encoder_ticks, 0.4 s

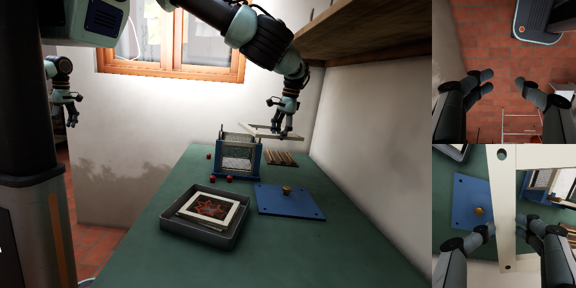R joints 1 64 76 70 -83 -41, 415 -600 244, 5 10 -99, 88 46 9, 24, tips 0 -19 144, 12 22 147, -12 22 147. L joints -27 8 136 6 -107 12, 265 257 204, 2 2 -100, -99 -11 -2, 32, tips 0 25 145, 12 -24 147, -12 -24 147. Torso joints 872. Base. Camera -464 -566 437, 93 23 -28, 26 -96 7
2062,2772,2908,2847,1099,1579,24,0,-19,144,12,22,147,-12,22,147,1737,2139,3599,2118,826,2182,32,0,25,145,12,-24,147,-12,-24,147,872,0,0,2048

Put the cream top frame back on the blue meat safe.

2069,2674,3108,2698,1023,1920,9,0,14,126,12,-10,132,-12,-9,133,1737,2139,3599,2117,826,2182,32,0,25,145,12,-23,147,-12,-24,147,872,0,0,2048
